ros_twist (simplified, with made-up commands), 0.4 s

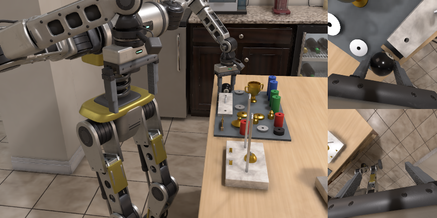R 393 -320 366, 0 0 -100, 0 -100 0, 110. L 138 522 38, -1 0 -100, -50 -87 0, 55. Camera 886 -790 668, -59 68 -44, 76 65 -3

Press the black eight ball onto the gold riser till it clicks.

right_twist: {linear: {x: 0.000, y: 0.000, z: 0.000}, angular: {x: 0.00, y: 0.00, z: 0.00}}
right_gripper: {position: 0.110}
left_twist: {linear: {x: 0.012, y: -0.010, z: 0.056}, angular: {x: -0.01, y: -0.03, z: -0.09}}
left_gripper: {position: 0.046}
